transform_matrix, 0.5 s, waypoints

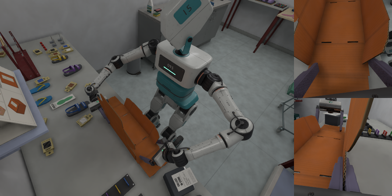R 578 -85 869, 4 95 -32, 100 -5 -1, 3. L 498 224 853, 6 -64 -76, -100 -9 0, 128. Base. Camera 777 431 1730, -47 -45 -76, -74 67 6
right matrix: 0.025 0.999 0.044 0.578 0.322 -0.050 0.945 -0.085 0.946 -0.010 -0.323 0.869; gripper: 0.003
left matrix: 0.069 -0.996 0.058 0.498 -0.761 -0.090 -0.642 0.224 0.645 0.000 -0.764 0.853; gripper: 0.128
base: 0.000 0.000 0.000

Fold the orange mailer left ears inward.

right matrix: 0.018 0.999 0.042 0.577 0.324 -0.045 0.945 -0.086 0.946 -0.003 -0.325 0.864; gripper: 0.000
left matrix: 0.318 -0.907 0.275 0.535 -0.694 -0.420 -0.585 0.217 0.646 -0.005 -0.763 0.858
